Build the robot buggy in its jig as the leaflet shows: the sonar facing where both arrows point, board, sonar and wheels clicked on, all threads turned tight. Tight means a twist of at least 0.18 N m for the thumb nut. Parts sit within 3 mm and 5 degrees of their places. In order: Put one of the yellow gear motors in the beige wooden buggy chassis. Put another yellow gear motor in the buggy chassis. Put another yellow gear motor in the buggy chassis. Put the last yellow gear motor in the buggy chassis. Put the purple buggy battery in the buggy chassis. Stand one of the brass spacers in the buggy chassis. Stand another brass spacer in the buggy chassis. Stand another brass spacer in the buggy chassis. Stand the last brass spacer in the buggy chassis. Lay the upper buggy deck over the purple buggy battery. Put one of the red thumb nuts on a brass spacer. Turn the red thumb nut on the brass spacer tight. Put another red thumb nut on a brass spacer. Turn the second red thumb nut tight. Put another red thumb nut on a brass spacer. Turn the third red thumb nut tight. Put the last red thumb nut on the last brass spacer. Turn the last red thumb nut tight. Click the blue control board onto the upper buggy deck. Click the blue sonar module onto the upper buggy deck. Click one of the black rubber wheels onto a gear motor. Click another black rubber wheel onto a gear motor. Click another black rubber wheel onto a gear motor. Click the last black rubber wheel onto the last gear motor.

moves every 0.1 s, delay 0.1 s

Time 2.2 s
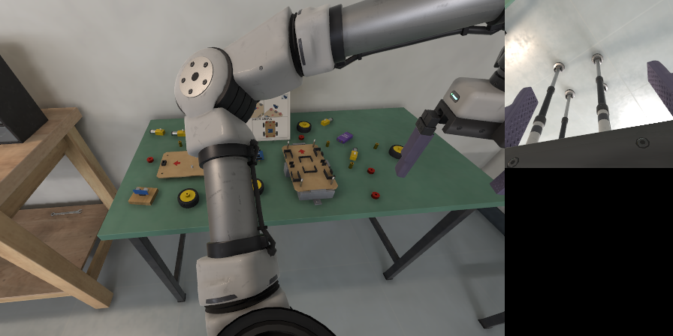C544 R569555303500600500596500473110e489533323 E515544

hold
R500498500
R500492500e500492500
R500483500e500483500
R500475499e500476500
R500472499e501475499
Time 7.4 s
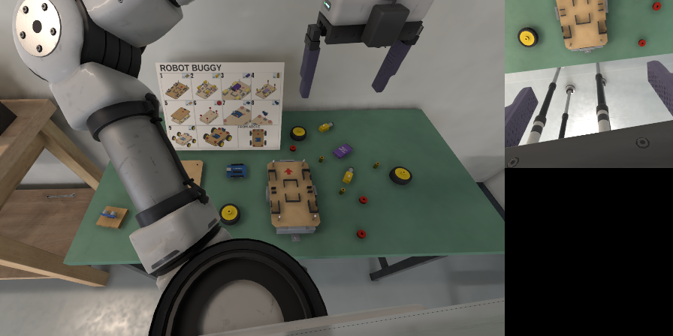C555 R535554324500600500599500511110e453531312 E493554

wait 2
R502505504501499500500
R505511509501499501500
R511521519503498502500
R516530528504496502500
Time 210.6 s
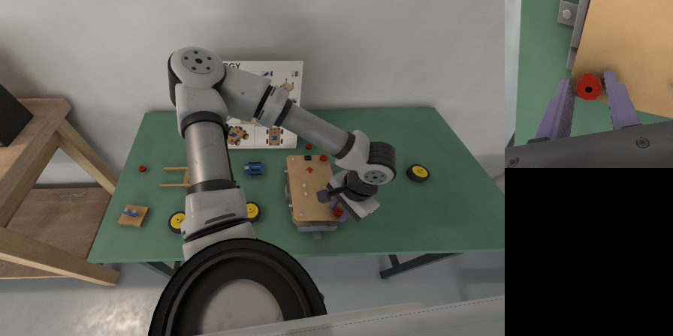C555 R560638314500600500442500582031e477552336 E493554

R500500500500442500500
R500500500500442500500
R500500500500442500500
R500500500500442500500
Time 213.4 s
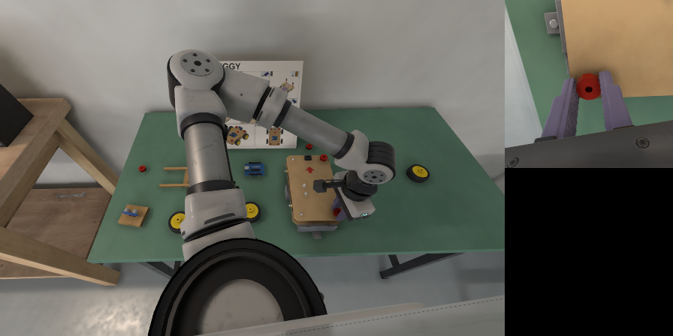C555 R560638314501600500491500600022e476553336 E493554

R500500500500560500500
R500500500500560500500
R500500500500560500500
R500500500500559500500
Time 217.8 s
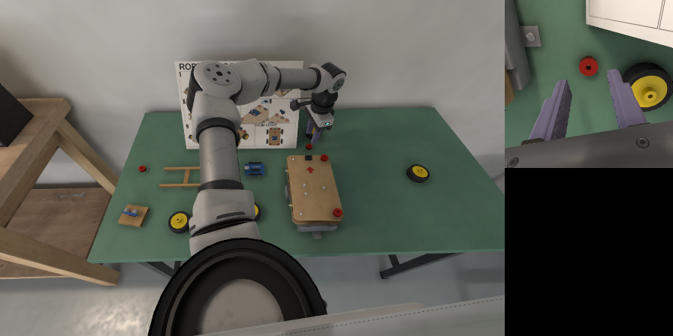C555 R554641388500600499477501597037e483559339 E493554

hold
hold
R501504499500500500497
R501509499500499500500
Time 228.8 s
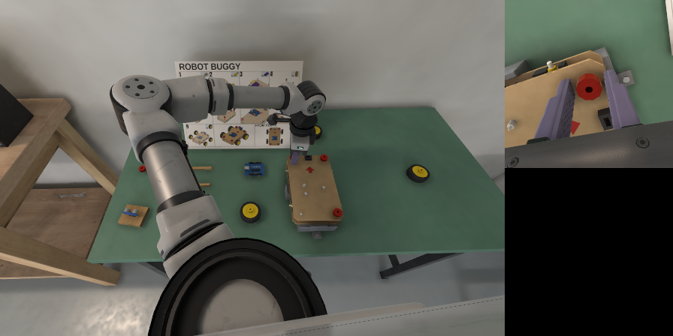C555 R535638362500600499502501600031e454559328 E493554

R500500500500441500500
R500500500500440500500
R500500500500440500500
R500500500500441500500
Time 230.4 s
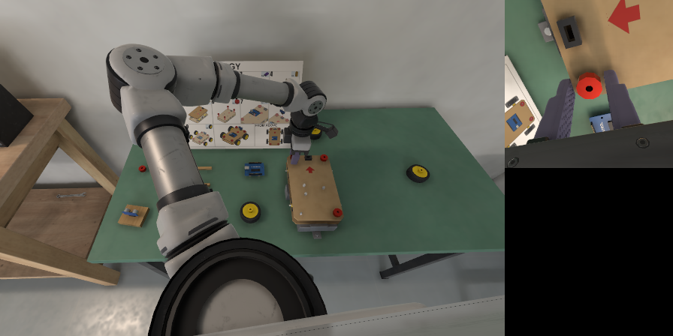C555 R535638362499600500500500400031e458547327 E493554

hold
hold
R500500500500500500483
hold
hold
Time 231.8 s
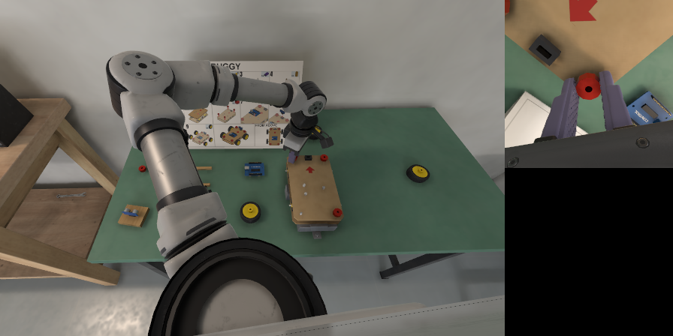C555 R535638362500600500438500422022e457550328 E493554

R500500500499559500500
R500500500500559500500
R500500500500560500500
R500500499500560500500
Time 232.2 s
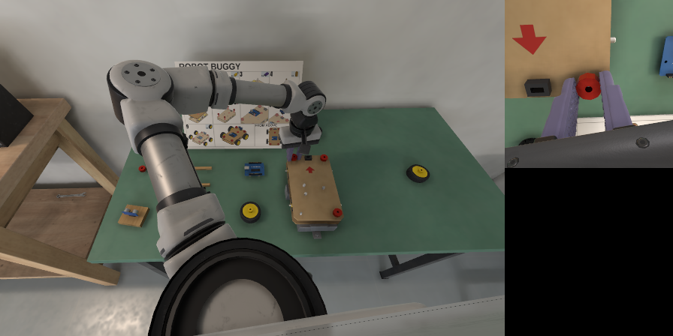C555 R535638362500600500400500491022e456553328 E493554

R500500499500560500500
R500500499500559500500
R500500500499559500490
R500500500499560500500
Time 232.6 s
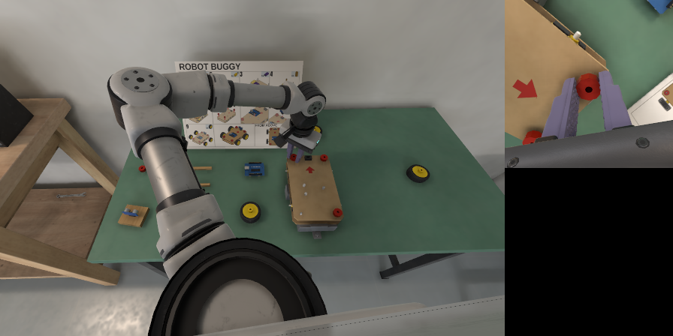C555 R535638362500600500426500567022e454556328 E493554

R500500500499560500500
R500501500500560500500
R500501500500559500500
R500501500499559500500
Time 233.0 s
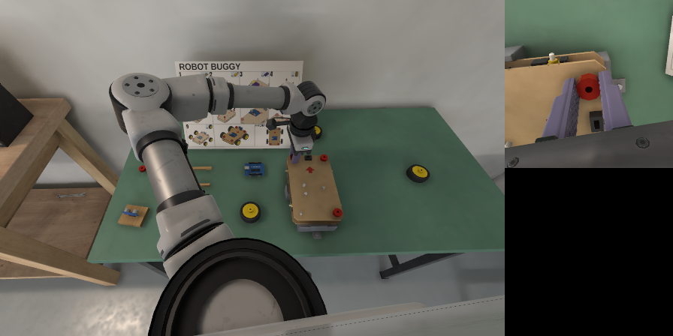C555 R535638362500600500499500600021e454558328 E493554

R500501500499559501500
R500501500500560500500
R500501500500560500500
R500501500499560500500
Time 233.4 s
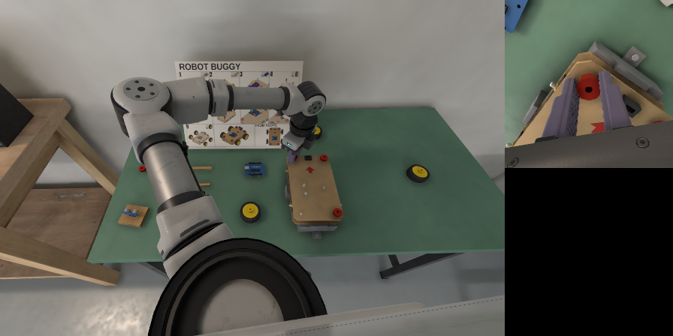C555 R535638362500600500572500569021e454560328 E493554

R500501500499560501500
R500501500500559501500
R500501500500559500500
R500501500499559500500e498508500
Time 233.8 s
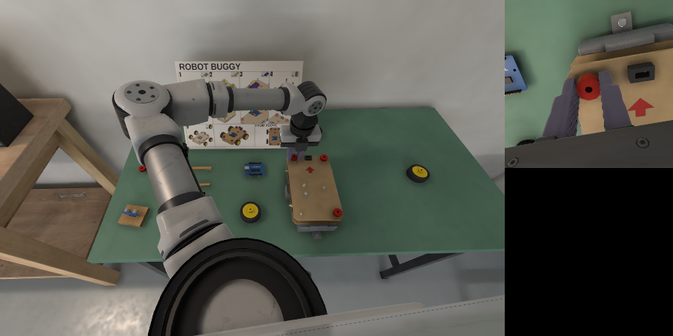C555 R535638362500600500600500495021e453562328 E493554

R500501500500560501500
R500501500500560500500
R500501500500548500500
R500501500500526500500
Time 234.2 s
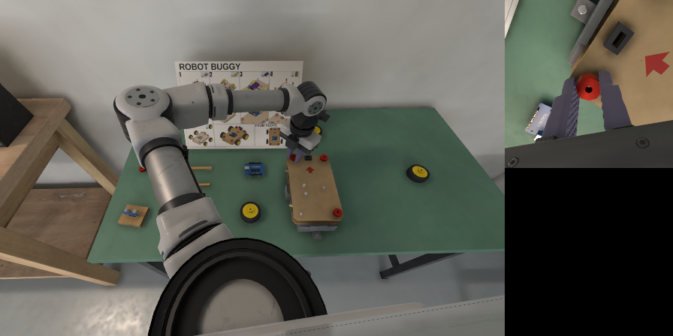C555 R535638362500600500565500424021e453564328 E493554

hold
hold
hold
R500501500500499500510
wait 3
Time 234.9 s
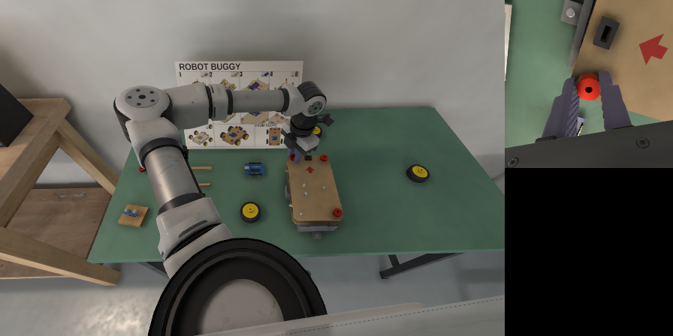C555 R535638362500600500554500416021e453565328 E493554

hold
hold
R500499500500488500500
R500499500500466500500
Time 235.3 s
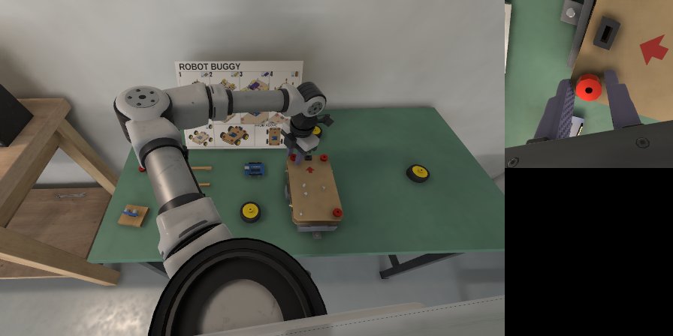C555 R535638362499600500554500416031e453565328 E493554

R500500500500448500500
R500500500500441500500
R500500500500440500500
R500500500500440500500
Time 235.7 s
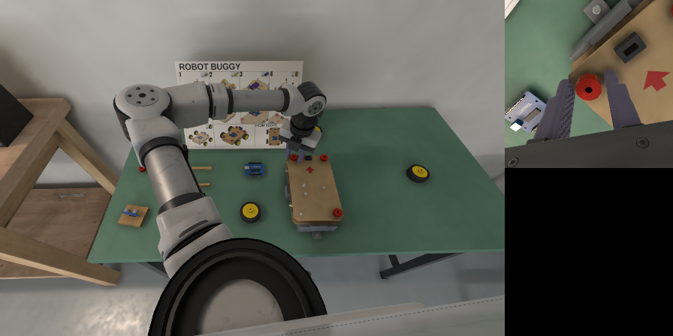C555 R535638362499600500592500461031e453563328 E493554

R500500500500441500500
R500500500500441500500
R500500500500440500500
R500500500500440500500
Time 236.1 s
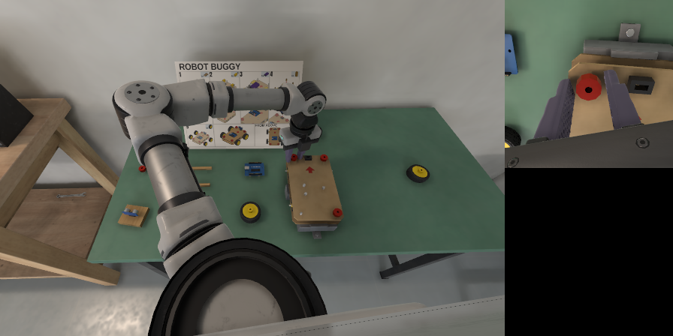C555 R535638362500600499591501540031e453562328 E493554

R500499500501441500500
R500499500501441500500
R500500500500440500500
R500500500500440500500
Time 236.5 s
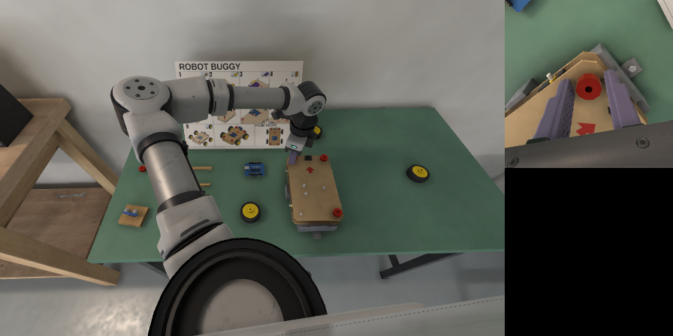C555 R535638362500600500533500594031e454560328 E493554

R500500500500441500500
R500500499501441500500e502496500
R500500500500440500500
R500500500500440500500
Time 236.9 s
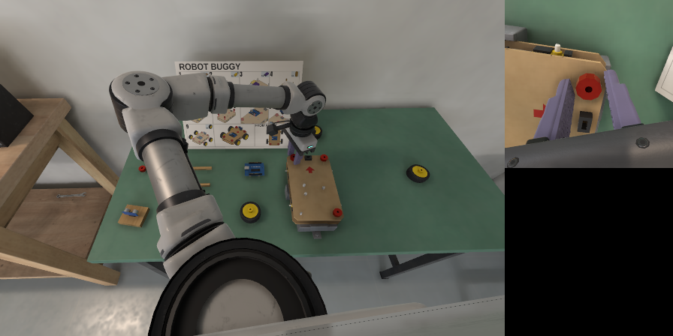C555 R535638362500600500453500588031e454558328 E493554

R500500500500440500500
R501500500501441500500
R500499500501441500500
R500500500500441500500
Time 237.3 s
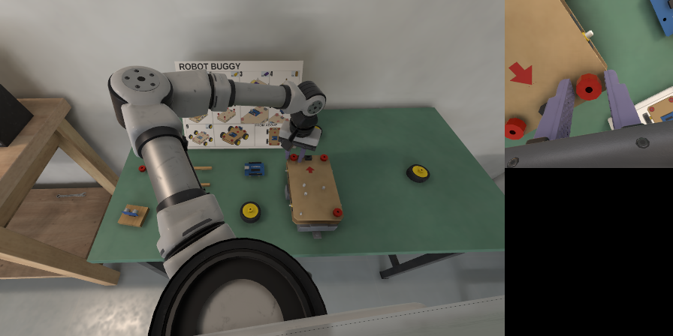C555 R535638362500600500403500526031e455555328 E493554

R500500500500440500500
R500500500501440500500
R500499500501440500500
R500500500500441500500
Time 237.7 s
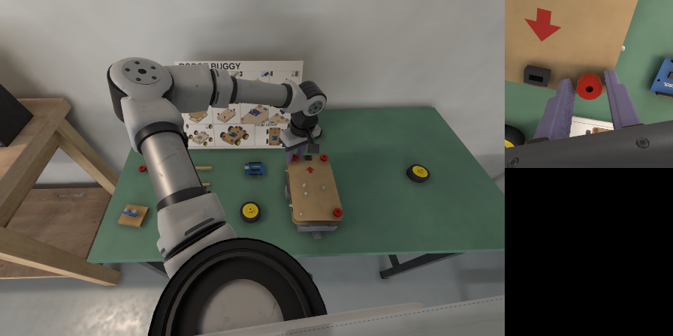C555 R535638362500600500415500447031e456551328 E493554

R500500501500441500500e503494500
R499500500500440500500
R499499500500452500500
R500499500500475500500
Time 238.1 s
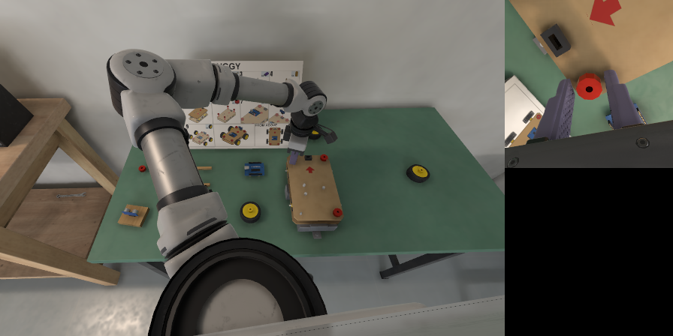C555 R535638362499600500481500402031e458549328 E493554

R501500500500493500500
hold
hold
R500500500500500500482
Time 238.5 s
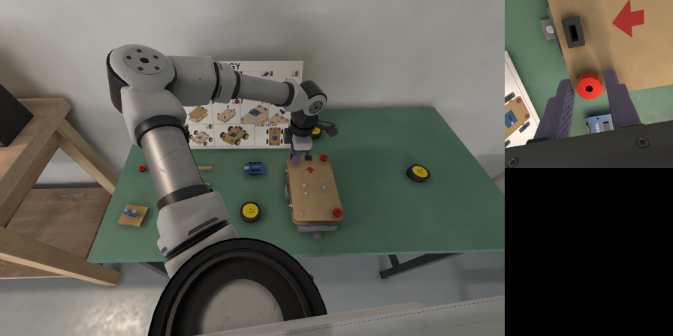C555 R535638362499600500503500400031e458547328 E493554

hold
hold
hold
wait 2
R500500500500504500500
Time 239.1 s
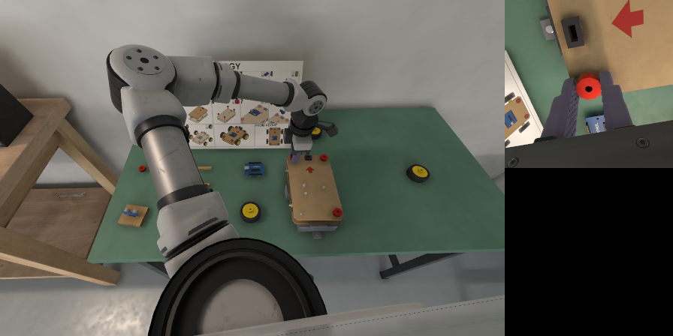C555 R535638362499600500504500400023e458547328 E493554

R500500500500523500500
R500500500500544500500
R500500500500557500500
R500500500500559500500
